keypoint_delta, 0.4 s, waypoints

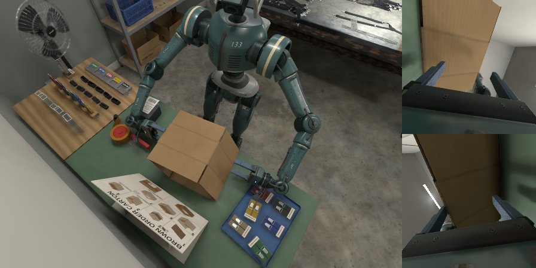R -209 863 522, 89 -1 -45, 0 100 0, 105. L 132 862 349, -89 -1 45, 1 -100 -1, 105. Base. Camera 1830, -3 85 52, 100 3 0

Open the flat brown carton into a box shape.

R541500481499504499499495500 L490499505500501500500501500 B499500500
